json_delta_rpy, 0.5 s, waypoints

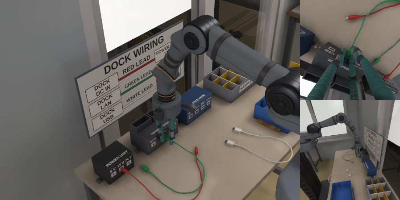R 645 -16 49, 1 0 -100, -96 29 -1, 30. Base. Camera -48 754 1039, 56 -56 -61, -74 -67 -7

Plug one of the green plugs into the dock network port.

{"arm": {"position": {"x": -10.0, "y": -0.9, "z": 16.0}, "rotation": {"roll": -0.3, "pitch": -1.3, "yaw": 0.3}, "grip": 0.39}, "base": {"forward": 0.0, "left": -0.2, "turn_left": 0.0}}
